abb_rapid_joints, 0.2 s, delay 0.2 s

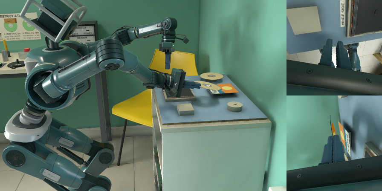R joints 124 26 -137 107 14 -51 -147, 633 -107 95, 96 16 -23, -23 -5 -97, 0. L joints 104 29 -84 69 -71 101 -152, 535 140 109, -7 -21 -98, -28 -93 22, 10. Torso joints 164. Base. Camera 372 -1278 537, 2 93 -38, 100 -4 -4
T_ROB_R: MoveAbsJ [123.7,25.7,-136.5,107.2,13.7,-51.2,-146.7], vmax, fine, tool0;
T_ROB_R: g_MoveTo 0.0;
T_ROB_L: MoveAbsJ [103.5,28.6,-83.9,68.9,-71.2,100.9,-152.2], vmax, fine, tool0;
T_ROB_L: g_MoveTo 10.1;
Set_torso [164.5];
Set_base [0.0,0.0,0.0];

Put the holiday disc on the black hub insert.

T_ROB_R: MoveAbsJ [123.6,14.0,-130.0,119.1,24.7,-79.0,-141.3], vmax, fine, tool0;
Set_base [-0.1,0.0,0.0];
